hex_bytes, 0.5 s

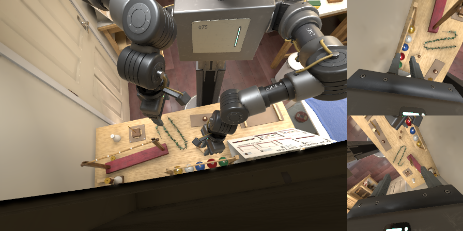R -99 466 212, 0 100 0, -21 0 -98, 80. L 37 720 129, -27 93 -25, -28 18 94, 26. Base. Camera 1104, -13 92 38, 99 14 0

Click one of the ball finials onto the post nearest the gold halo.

7C7779D9D8198D889F990800800800800800800C48800800800
